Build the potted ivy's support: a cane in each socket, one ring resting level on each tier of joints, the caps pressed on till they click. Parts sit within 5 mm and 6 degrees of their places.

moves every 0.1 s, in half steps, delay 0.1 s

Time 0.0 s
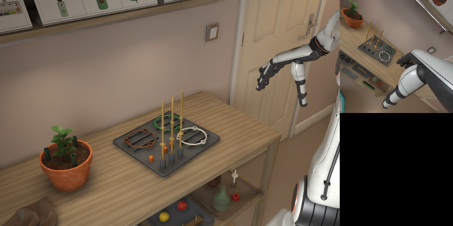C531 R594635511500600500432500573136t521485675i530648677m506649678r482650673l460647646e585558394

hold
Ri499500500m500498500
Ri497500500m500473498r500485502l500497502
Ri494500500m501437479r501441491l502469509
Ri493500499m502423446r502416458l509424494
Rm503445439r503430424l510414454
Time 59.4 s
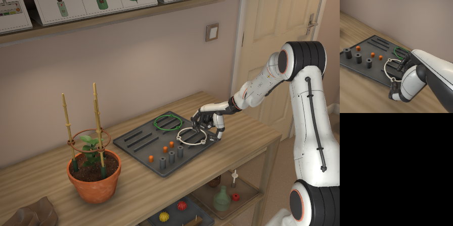C531 R536707548477597487430493571025t523534655i524598656m509562605r486557594l469555584e582583456

R500496498
hold
hold
R497496497
hold
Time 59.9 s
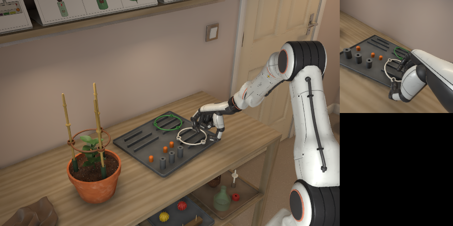C531 R535707548477597487430493571025t523534655i524598656m509562605r486557594l469555584e582583456

hold
hold
R502512500t501506500i500495500
R504524499
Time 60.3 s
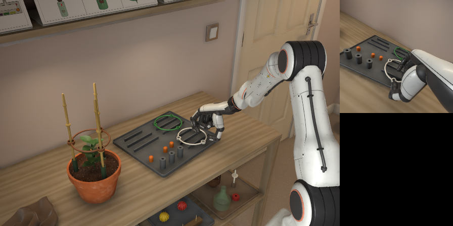C531 R535707547477597488430493571024t523534655i524598656m509562605r486557594l469555584e581583456

R504528499i501495500
R501522498i501495500
R500518498t500501500i500495500
R500512498t500501500i500495500
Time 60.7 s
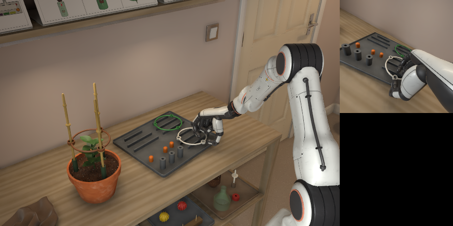C531 R535713548477597487430493571015t524540655i525592657m509562605r486557594l469555584e582586459

Rt500503500i500495500
Rt500503500i500495500
R501498498t500504500i500495500
Rt500504500i501495500
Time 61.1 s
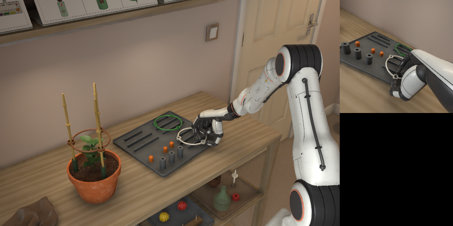C531 R535714548477597487430493571010t524543655i525587657m509562605r486557594l469555584e581587459

Ri501494500
Rt500503500i501494500
Rt500504500i500494500
Rt500502499i500498498
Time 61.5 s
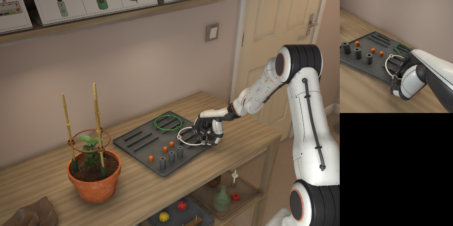C531 R536714548477597487430493571004t524546655i526581658m509562605r486557594l469555584e581587459

R500494498t501504498i501496497m500500497r500500497l501501498
R500478498t501505497m500500495r500500496l501501496
R499458496t501507497i501493497r500500496
R491436488m500500495r500500496l501501496
